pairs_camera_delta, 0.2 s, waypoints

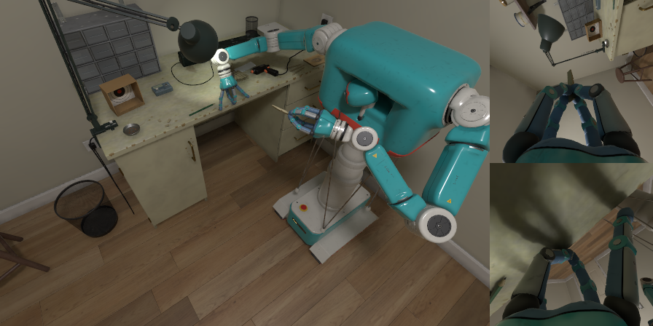R -52 -293 1258, 28 86 41, 50 24 -84, 0, tips 0 -4 120, 83 0 119, 0 -1 120, -76 0 122. L 145 -147 792, -89 -36 26, 16 28 95, 4, tips 0 8 122, 5 0 122, 0 -9 123, -5 0 123. Camera 1540, 1 -64 -77

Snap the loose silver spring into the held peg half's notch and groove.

R: position x=-1 y=+0 z=+2 thumb thumb_x=+0 thumb_y=+4 thumb_z=-3 index index_x=+2 index_y=+0 index_z=-2 middle middle_x=+0 middle_y=-9 middle_z=-6 ring ring_x=+0 ring_y=+0 ring_z=+0 | L: position x=+0 y=+0 z=+0 rotation rx=+0.0 ry=-0.1 rz=+0.1 grip=-4 thumb thumb_x=+0 thumb_y=-25 thumb_z=-19 index index_x=-28 index_y=-1 index_z=-24 middle middle_x=-1 middle_y=+35 middle_z=-32 ring ring_x=+32 ring_y=-1 ring_z=-30
